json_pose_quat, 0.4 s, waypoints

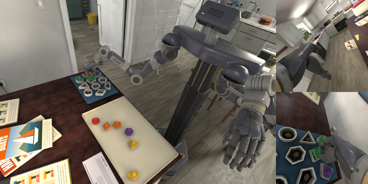R 484 -575 69, -1 1 -100, 86 -51 -1, 4, tips 14 36 123, 25 60 126, 6 51 123, -10 42 56, -22 42 51. L 489 380 410, 40 15 -91, -85 -31 -42, 96, tips 15 12 123, 21 -106 124, 4 -106 125, -13 -107 122, -28 -104 102. Base. Camera 880 356 821, -53 -52 -67, -77 63 12
{"right": {"position": [0.484, -0.575, 0.069], "rotation": [0.004, -0.870, -0.493, 0.001], "gripper": 0.004, "thumb": [0.014, 0.036, 0.123], "index": [0.025, 0.060, 0.126], "middle": [0.006, 0.051, 0.123], "ring": [-0.010, 0.042, 0.056], "little": [-0.022, 0.042, 0.051]}, "left": {"position": [0.489, 0.380, 0.410], "rotation": [0.179, -0.799, 0.561, -0.123], "gripper": 0.096, "thumb": [0.015, 0.012, 0.123], "index": [0.021, -0.106, 0.124], "middle": [0.004, -0.106, 0.125], "ring": [-0.013, -0.107, 0.122], "little": [-0.028, -0.104, 0.102]}, "base": [0.000, 0.000, 0.000]}

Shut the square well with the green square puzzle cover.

{"right": {"position": [0.483, -0.578, 0.067], "rotation": [0.001, -0.870, -0.493, 0.002], "gripper": 0.000, "thumb": [0.020, 0.050, 0.119], "index": [0.021, 0.045, 0.121], "middle": [0.006, 0.051, 0.124], "ring": [-0.010, 0.043, 0.055], "little": [-0.021, 0.042, 0.051]}, "left": {"position": [0.489, 0.381, 0.410]}}
